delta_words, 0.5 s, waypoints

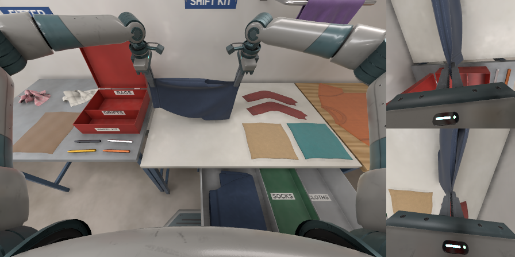R 224 392 609, 0 97 25, -1 -25 97, 4. L -209 391 604, -1 97 24, 1 24 -97, 7. Base. Head 0 51. Camera 841, 0 79 62, 100 0 0

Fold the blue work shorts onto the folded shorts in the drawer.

R down 46 near 52 tipaway 1 close 4 L down 46 near 52 tipaway 1 open 1 B501501500
